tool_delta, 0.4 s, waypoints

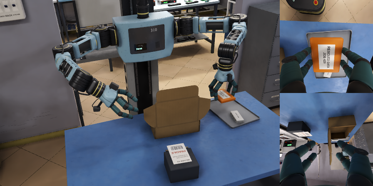R -67 552 843, 79 61 3, -4 0 100, 53, tips 19 -35 131, 19 35 131, -19 35 131, -19 -35 131. L 350 656 1075, 0 100 0, 95 1 30, 71, tips 19 44 131, 19 -43 131, -19 -43 131, -19 44 131. Base. Camera 1461, -3 50 86, 100 7 0

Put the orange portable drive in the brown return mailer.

R501499500500500500501t500500500i500500500m500500500r500500500 L472355478500501508486t500487499i500521498m500521498r500479498
